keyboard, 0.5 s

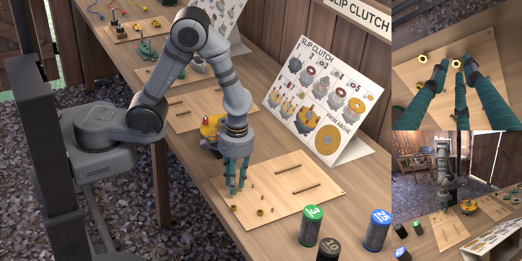R 109 995 1039, 1 100 -4, -71 3 70, 31. Base. Camera 1027, 0 60 80, 100 1 0

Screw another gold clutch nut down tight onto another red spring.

> f16 s1 i1
